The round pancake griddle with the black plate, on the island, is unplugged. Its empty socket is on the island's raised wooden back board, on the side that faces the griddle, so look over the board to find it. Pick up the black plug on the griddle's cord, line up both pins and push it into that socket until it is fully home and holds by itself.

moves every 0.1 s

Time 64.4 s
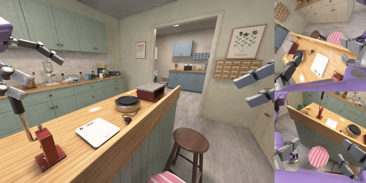C518 R555520287428563529532493595128e640551245 L442509317569565530506537407128e371532251 E490517

hold
E510504
E535514
E566526
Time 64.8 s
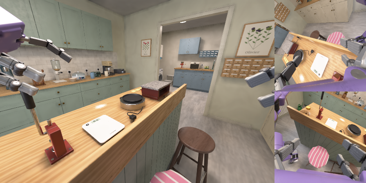C519 R559520283430563535539493592128e641551234 L449508322572565525498537407128e373532261 E495519

E590535
E595537
E578531
E548519
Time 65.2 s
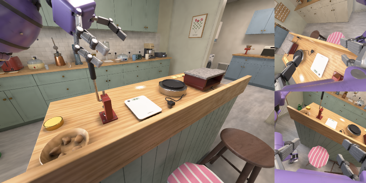C528 R576516258448563558570493571128e634547182 L488505335576565496464537414128e395528306 E516528

hold
hold
hold
hold
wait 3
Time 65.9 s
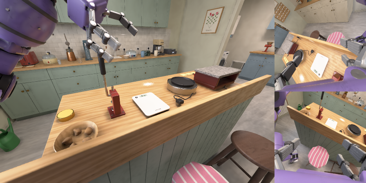C529 R577516254451563561574493567128e632547175 L493505335575565493460537416128e398528311 E519529

L502501501500499500500
L505503504499497501500
L509505508497494501500
L513507512496491501500e504495502
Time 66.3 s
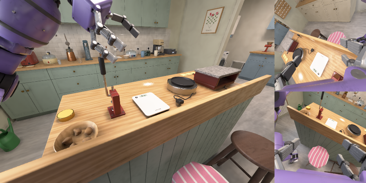C529 R577516254451563561574493567128e632547175 L496506338575566496465534413128e399528312 E519529

L517510514496489501500e504495502
L520511517496487501500e505496503
L523513519495485501500e506492503
L525516522495483501500e506493503
